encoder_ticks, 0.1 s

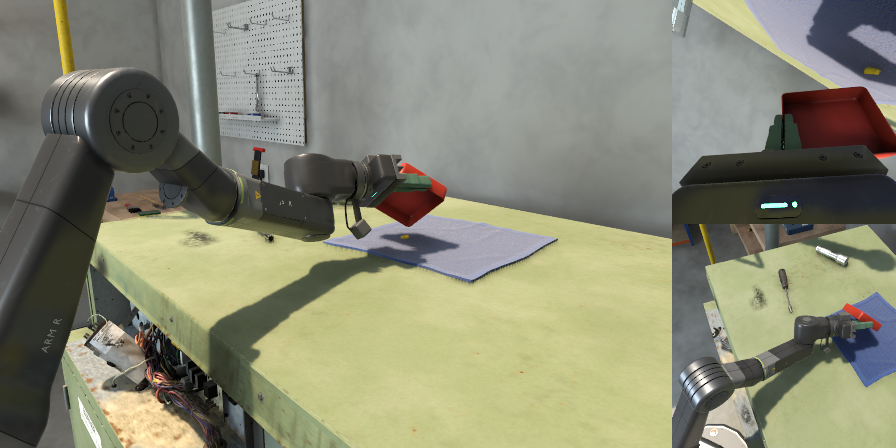R joints -61 42 67 -112 30 82, 519 650 1276, 84 53 -11, -49 64 -59, 2. Torso joints 480. Camera 470 -278 1437, -11 96 -25, 99 11 -1
1358,2528,2814,777,2395,2979,2,480

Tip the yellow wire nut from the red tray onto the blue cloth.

1380,2525,2848,630,2420,3310,0,480
